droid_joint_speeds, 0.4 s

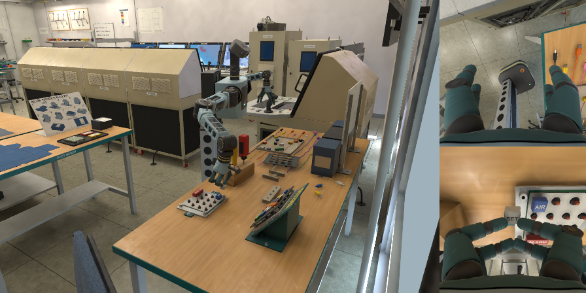R joints 91 111 -109 66 -89 84 -119, 135 -718 56, -20 6 -98, -28 -96 0, 11, tips 19 -14 110, 19 14 108, -19 7 109, -19 -5 109. L joints 99 133 -83 136 -85 104 -27, 201 471 197, 0 0 -100, 86 -50 0, 112, tips 19 66 131, 19 -66 131, -19 -66 131, -19 66 131. Torso joints 655. Base. Camera 468 -1908 703, -25 90 -35, 97 26 -1

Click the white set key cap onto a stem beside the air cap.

[-0.01, 0.02, 0.02, 0.04, -0.02, 0.01, 0.02, 1.00, 0.000, 0.000, 0.000, 0.000, 0.000, 0.000, 0.000, 0.000, 0.000, 0.000, 0.000, 0.000, 0.00, 0.00, -0.01, -0.02, -0.01, -0.01, -0.02, 0.00, 0.000, 0.000, 0.000, 0.000, 0.000, 0.000, 0.000, 0.000, 0.000, 0.000, 0.000, 0.000, 0.000, -0.042, -0.148, 0.004]
